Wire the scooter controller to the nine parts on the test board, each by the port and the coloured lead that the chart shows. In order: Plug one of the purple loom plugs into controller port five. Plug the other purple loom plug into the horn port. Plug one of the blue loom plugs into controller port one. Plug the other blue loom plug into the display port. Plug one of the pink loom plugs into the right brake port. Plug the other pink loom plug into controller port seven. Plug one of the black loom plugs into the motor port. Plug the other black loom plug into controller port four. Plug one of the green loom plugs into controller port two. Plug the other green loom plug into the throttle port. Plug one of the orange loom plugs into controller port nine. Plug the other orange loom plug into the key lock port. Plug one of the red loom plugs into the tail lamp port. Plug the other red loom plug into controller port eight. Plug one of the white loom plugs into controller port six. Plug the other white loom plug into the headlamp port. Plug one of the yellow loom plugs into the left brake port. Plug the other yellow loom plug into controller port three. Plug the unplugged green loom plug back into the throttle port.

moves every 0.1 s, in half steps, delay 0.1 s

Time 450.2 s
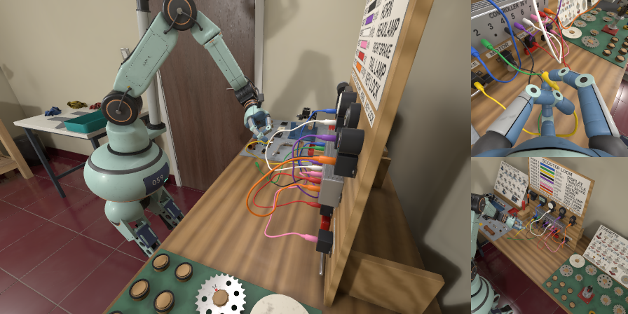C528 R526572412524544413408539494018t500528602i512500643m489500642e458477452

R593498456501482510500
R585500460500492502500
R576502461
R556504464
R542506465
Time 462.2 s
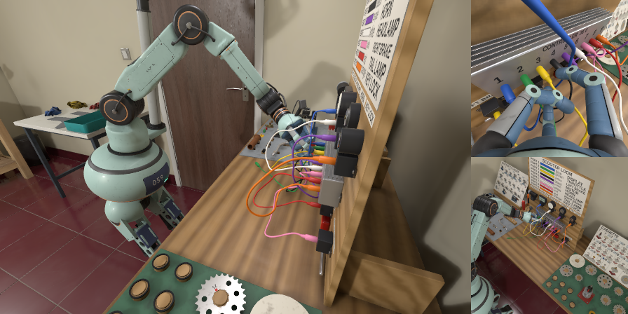C528 R556573394541540418412539475032t500528603i520508644m480509644e468487442

Ri497501502
Rt500500499
hold
Rt500500501
Rt500500501
R498498502
R489492519t500500501
R477486538
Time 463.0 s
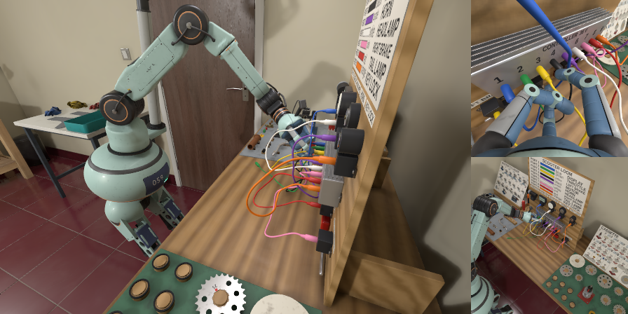C528 R555573394541540418412539475029t500528602i517509646m483509646e468487442

R458484557500496502500
R442484568505490508500
R436494564513474517500
R437504552522460525500
R441512540528452528500
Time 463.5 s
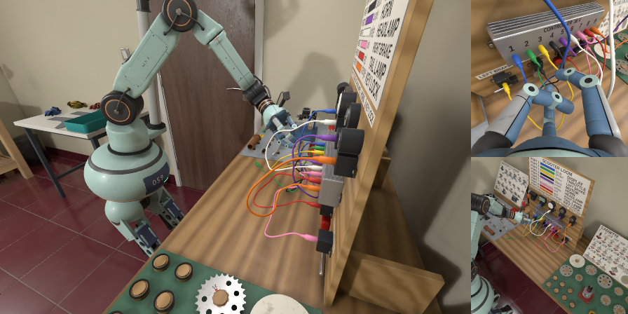C528 R544570409547546425412535467029t500528602i517509646m483509646e457476447

R444516532534448530500
R446522528536446528500
R450524527534450524500
R463522521525462518500
R481514511517476511500
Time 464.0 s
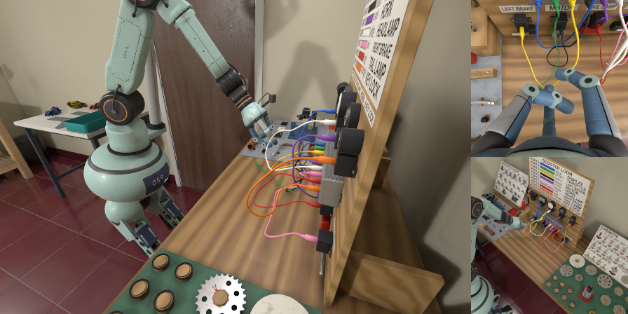C528 R529576420558575468428529437029t500528602i517509647m483509646e437463440

R487514509515482509500
R487514509513484507500
R488512507511484507500
R491510509512484505500
R487516511515482509500
